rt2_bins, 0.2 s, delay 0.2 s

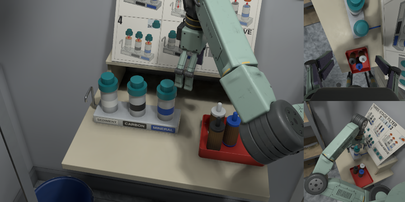R 580 50 239, 1 0 -100, -5 -100 -1, 110. Base. Camera 398 799 791, 28 -71 -65, -93 -38 1

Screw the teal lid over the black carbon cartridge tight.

0 128 128 128 128 128 128 20 128 128 128
